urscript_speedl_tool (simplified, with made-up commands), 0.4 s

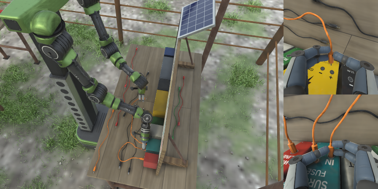R 23 1347 490, -3 99 -15, 12 16 98, 5, tips 0 -11 127, 12 11 130, -12 12 131. L 6 1313 837, 0 97 -23, 5 23 97, 6, tips 0 13 127, 12 -9 130, -12 -11 131. Base. Camera 2248, 0 83 56, 100 0 0

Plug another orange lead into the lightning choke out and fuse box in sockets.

right: speedl(in_tool([0.019, 0.001, 0.004, 0.00, 0.00, 0.00]), a=5)
right: rq_move(206)
right: set_thumb([0.000, -0.052, 0.021])
right: set_index([0.000, 0.048, 0.014])
right: set_middle([0.000, 0.047, 0.013])
left: speedl(in_tool([0.000, 0.002, -0.002, 0.00, 0.00, 0.00]), a=5)
left: rq_move(255)
left: set_thumb([0.000, 0.000, 0.000])
left: set_index([0.000, 0.000, 0.000])
left: set_middle([0.000, 0.000, 0.000])
set_base([0.002, 0.000, 0.004])
